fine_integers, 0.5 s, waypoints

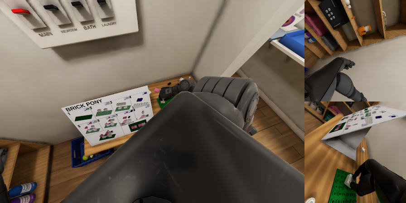R 240 -355 783, 16 -4 -99, 67 74 7, 3, tips 15 33 124, 16 57 124, 7 44 71, -10 41 63, -21 40 57. L 533 358 1128, 97 -21 14, -25 -88 40, 96, tips 15 12 123, 21 -106 124, 4 -106 125, -13 -107 122, -28 -104 102. Base. Head -44 62. Camera 35 -42 1438, 34 -33 -88, -69 -72 0
24020,-35532,78305,10785,27778,243,266,1472,3275,12366,1612,5703,12397,651,4378,7084,-961,4100,6264,-2087,4004,5680,53313,35815,112768,17964,1821,19690,9600,1507,1198,12309,2108,-10567,12423,400,-10621,12529,-1251,-10690,12154,-2811,-10438,10221,0,0,0,-7681,10805

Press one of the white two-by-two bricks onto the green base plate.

23578,-35653,77107,10717,27837,690,0,1553,3860,12228,1666,5396,12349,641,4351,7142,-967,4108,6260,-2055,4010,5672,53342,35755,112782,17992,1808,19686,9600,1507,1198,12309,2108,-10567,12423,400,-10621,12529,-1251,-10690,12154,-2811,-10438,10221,-17,-21,-4,-7660,10796
